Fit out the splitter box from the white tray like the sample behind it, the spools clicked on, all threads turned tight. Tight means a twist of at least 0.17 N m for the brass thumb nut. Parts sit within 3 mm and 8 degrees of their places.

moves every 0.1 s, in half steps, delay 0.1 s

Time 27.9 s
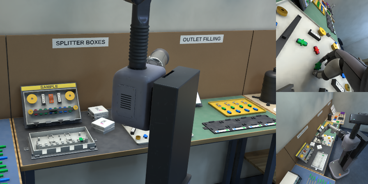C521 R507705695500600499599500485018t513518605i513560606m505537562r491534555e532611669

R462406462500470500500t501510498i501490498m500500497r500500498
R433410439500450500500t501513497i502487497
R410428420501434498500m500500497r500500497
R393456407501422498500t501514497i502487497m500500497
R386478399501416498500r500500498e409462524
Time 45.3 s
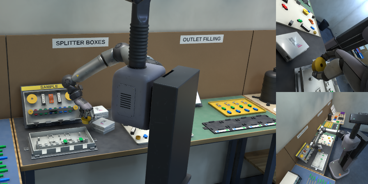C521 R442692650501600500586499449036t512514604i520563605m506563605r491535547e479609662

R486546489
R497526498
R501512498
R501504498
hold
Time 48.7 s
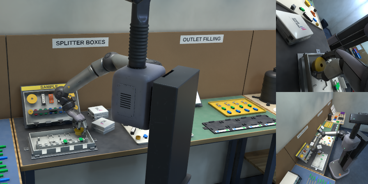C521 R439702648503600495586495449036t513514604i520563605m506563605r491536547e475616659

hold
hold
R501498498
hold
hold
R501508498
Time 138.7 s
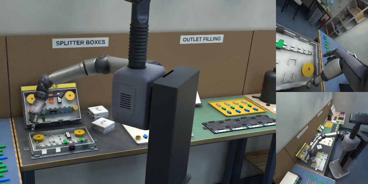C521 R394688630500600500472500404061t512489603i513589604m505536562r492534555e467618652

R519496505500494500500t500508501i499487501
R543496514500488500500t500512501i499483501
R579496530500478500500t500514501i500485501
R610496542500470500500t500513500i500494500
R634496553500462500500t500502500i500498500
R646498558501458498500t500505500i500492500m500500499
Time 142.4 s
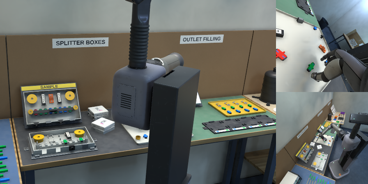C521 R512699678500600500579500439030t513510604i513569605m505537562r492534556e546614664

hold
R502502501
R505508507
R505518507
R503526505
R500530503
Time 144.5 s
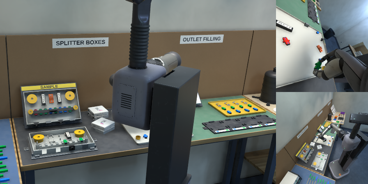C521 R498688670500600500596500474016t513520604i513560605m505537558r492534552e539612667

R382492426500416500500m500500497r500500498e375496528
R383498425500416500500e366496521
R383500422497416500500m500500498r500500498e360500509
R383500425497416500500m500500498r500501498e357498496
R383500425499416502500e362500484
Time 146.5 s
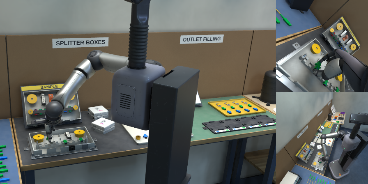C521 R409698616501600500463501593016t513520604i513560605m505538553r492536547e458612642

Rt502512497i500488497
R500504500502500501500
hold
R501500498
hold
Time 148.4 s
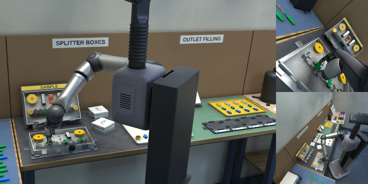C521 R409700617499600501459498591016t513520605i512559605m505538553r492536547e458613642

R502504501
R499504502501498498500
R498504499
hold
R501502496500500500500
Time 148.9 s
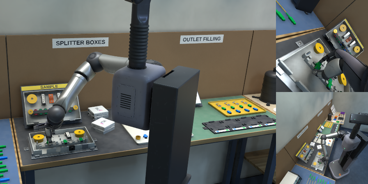C521 R409701617499600502457498590016t513519605i512559605m505538553r492536547e458613642

R502502497
R504502498
R504502501
R503502502
R502504501
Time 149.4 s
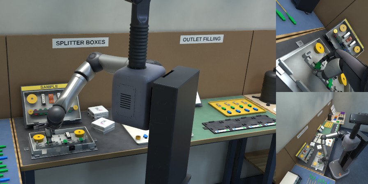C521 R409701617499600502458498591016t513520605i512559605m505538553r492536547e458613642

R500504500
R500504497
hold
R502504497
R504504498
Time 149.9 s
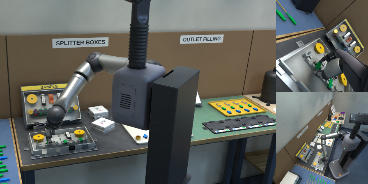C521 R409701616499600502458498591016t513520605i512559605m505538553r492536547e457613642

R503506500
hold
hold
hold
R504498501
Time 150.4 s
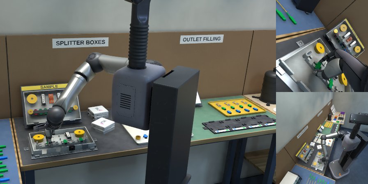C521 R409701616499600502457498590016t513520605i512559605m505538553r492536547e457613642

R504492501
R503490500
R501492498
R501494498
hold
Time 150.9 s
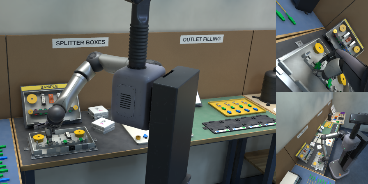C521 R409700617499600502458498591016t513520605i512559605m505538553r492536547e458612642

hold
hold
R501500498500504510500
R501502498502508517500
R503504500502506517500
hold
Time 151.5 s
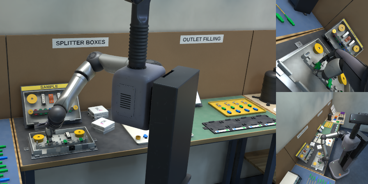C521 R409700617494600502460496592016t513520605i512559605m505538553r492536547e458613642

R500502500
R498502499
R497502498
R499502494
R502502494
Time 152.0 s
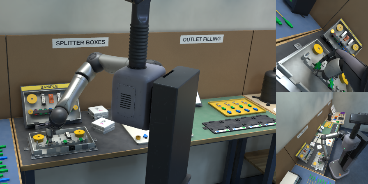C521 R409700617491600503461494592016t512520605i512559605m505538553r492536547e458613642

R505502497
hold
R504500501
R503500502
R500500503
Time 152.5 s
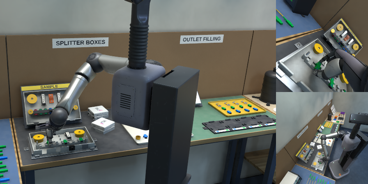C521 R409701616491600503461494592016t513519605i512559605m505538553r492536547e458614642

R496500502
hold
R497498498
R498498496
R501500496
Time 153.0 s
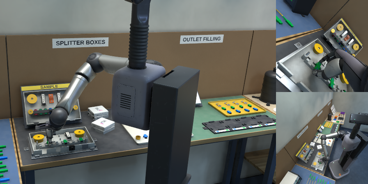C521 R409701616491600502461494592017t513519605i512559605m505538553r492536547e458614642

R502500497
R504500498
R504500501
R503500502
R500500503
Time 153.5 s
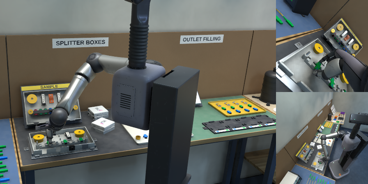C521 R409701616491600503461494592017t513519605i512559605m505538553r492536547e458614642

R499500502
R497500500
R498500499
R500502497
hold
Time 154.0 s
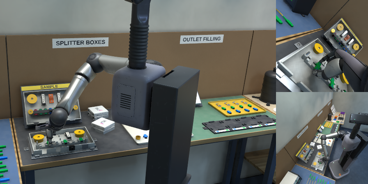C521 R409701617491600502461494592017t513519605i512559605m505538553r492536547e458614642

hold
hold
R501502498e502508501
R501504498t500510498i501491498e502508501
R500504500t500503499i500497499e502508501
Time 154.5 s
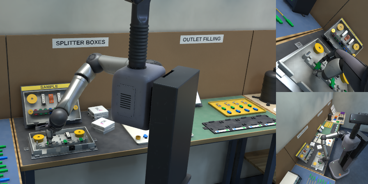C521 R409702616491600503461494592017t513519605i512559605m505538553r492536547e458614642

R500504500t500499500i500501500
Rt500498500i500502500
R501502498t500497500i500503500
Rt500496500i500504500
Rt500495500i500505500m500499504r500499504
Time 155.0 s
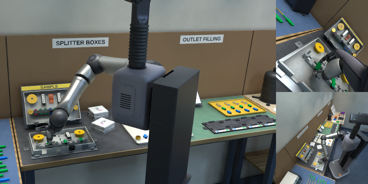C521 R409703617491600503461494592021t512516605i512562605m505538553r492536547e458615642

Rt500497500i500503500m500499506
Rm500499506r500499504
R501486498m500500505r500499504
R503464500m500500504r500499504
R517438511500504500500r500499504
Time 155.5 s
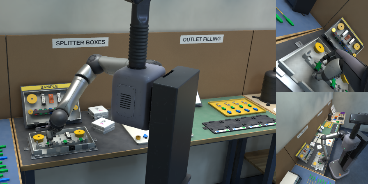C521 R409702617491600503461494592026t512513605i512565605m505536560r492535552e458614643

R540418530498512499500
R570422553497520500500t500497500i500503500
R599446574497526500500e578458578
R617472588497530500500e591478578
R626490593498532499500e603488577
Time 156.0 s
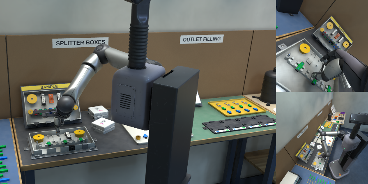C521 R422688626491600502472495596029t512510605i512568605m505536562r492534555e471604656

R619496600497534498500e615492571
R609498610497534498500e625490564
R599498620497536498500e637496556
R594500626498536496500
R595500625498534496500
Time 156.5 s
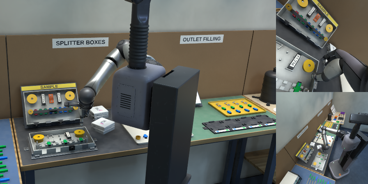C521 R446687650492600502497498600030t512510605i512568605m505536562r492534555e498603669

R600500621498532496500
R607498613498530496500
R616500605498530496500
R623500596500528497500
R630502584498528499500e682592435
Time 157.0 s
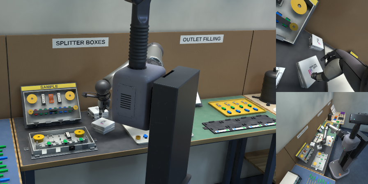C521 R469687675495600501520500598030t512510605i512568605m505536562r492534555e534609669

R638502571498528499500e667592413
R645500562498530496500e643576401
R650500556499532494500e617558399
R651500551499534494500
R642512552501534496500
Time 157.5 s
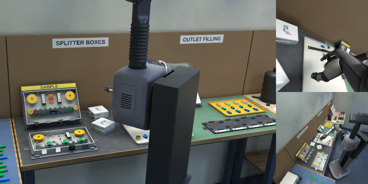C521 R498687690497600500540501592030t512510605i512568605m505536562r492534555e564625649

R622532559501530496500
R590548554500522497500
R556556539500514497500
R527550521500508497500
R509534507
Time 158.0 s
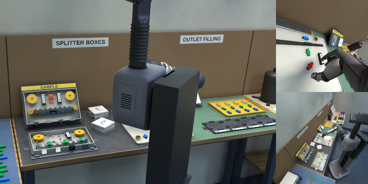C521 R520696700499600500555501583030t512510605i512568605m505536562r492534555e568627643

R502518501
hold
hold
hold
hold
hold
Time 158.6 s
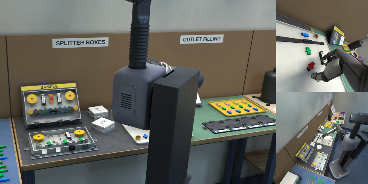C521 R521699701500600500556500583030t512510605i512568605m505536562r492534555e568627644

R496498499
hold
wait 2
R493502502e495506503
R488508506e490508510
R487518507
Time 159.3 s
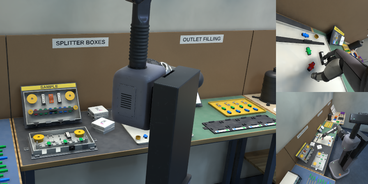C521 R520699701500600500556500583030t512510605i512568605m505536562r492534555e567627645

R491526505
R495530503
R497530500t500505500i500496500
R498524499i500495500
R498516499500498500500t500505500i500495500
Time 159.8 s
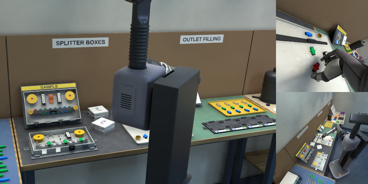C521 R519705702500600500556500583027t512512605i512566605m505536562r492534555e564628648

R498508499t500505500i500495500
R500504497t500505500i500495500
Ri500495500
R498496499t500505500i500495500
R498478499t500502499i500497499
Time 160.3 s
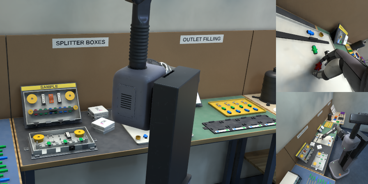C521 R519707702500600500556500583018t512517605i512561606m505536562r492534555e564628648

R495452496t500507498i501493498m500500499r500500499
R478424483500496500500t501512497i502489497m500500497r500500497
R458408466500490500500t501514497i502488497
R427412447501482498500m500500497e498494503
R402432434501478498500m500500497r500500498
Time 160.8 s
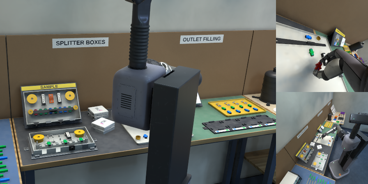C521 R515694699499600500553500585016t512519604i513559605m505537559r492534553e566626646

R376458434500474500500t501512497r500500498
R362480439498472499500m500500497r500500498
R357492439500470500500
R359498436500472500500m500500497r500500498
R367498427500472500500
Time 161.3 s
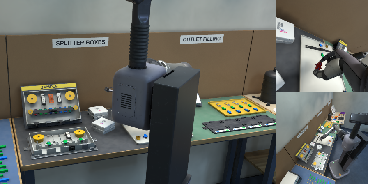C521 R488687686500600500535500594016t512519604i513559605m505537556r492534550e548618663

R374498420500474500500
R379498408500474500500m500501499r500501498
R385498398498474499500e325444514
R391498387497472500500e342468496
R397500379497470500500e348482481
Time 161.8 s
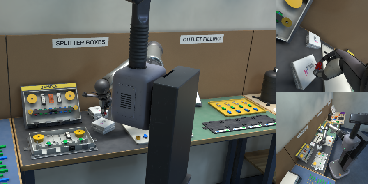C521 R461687668501600501516499599016t512519604i513559605m505537553r492535548e511601671

R403500374499468502500m500500499r500501499e356492469
R405498373499468502500e362496459
R400498379499468502500e370506448
R391498390500468500500e378510438
R383500396500470500500
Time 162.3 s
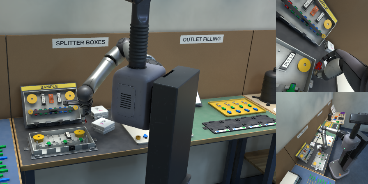C521 R442687645500600500496500600016t512519604i513559605m506537552r492536547e486600665

R379498401499470502500
R377498401499470502500
R380502404499470502500
R392522411500472500500
R409542425500476500500
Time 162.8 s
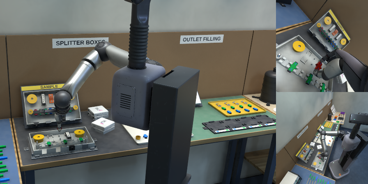C521 R414688622500600500472500596016t512519604i513559605m506537552r492536547e460604645

R439556449499484502500
R466556473t502512497
R487542490
R497524498
R501510498
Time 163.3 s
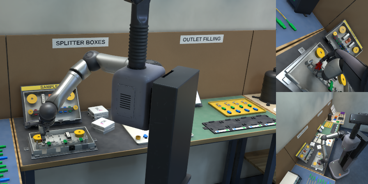C521 R403698614500600500463500593016t513519604i513559605m506537552r492536547e454611637

R501504498
R501502498
hold
hold
hold
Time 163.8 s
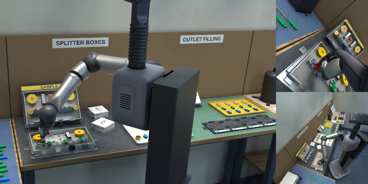C521 R403699614500600500463500593016t513519604i513559605m506537552r492536547e454612637

hold
hold
R503498500
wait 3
R501502498504496498500
R501506498507492495500e498512496
R503508500
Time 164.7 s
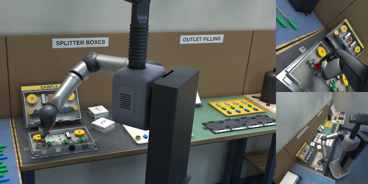C521 R403700614500600501462499593016t513519604i513559605m506537552r492536547e454612637

R503506500
R502504501
R500502500
R497500498
R498500496
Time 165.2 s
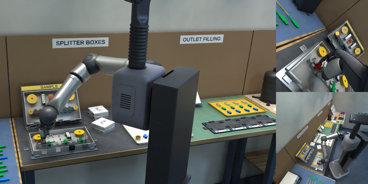C521 R403701614502600502460499592016t513519604i513559605m506537552r492536547e454614637

R499500494
R504500495
R504500498
R504500501
R502500504
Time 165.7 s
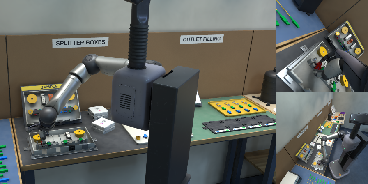C521 R403701614502600502460499592016t514519604i513559605m506537552r492536547e454614636

R500500503t499512498i501488497
R497502500
R498502496
R501502496
R504500495
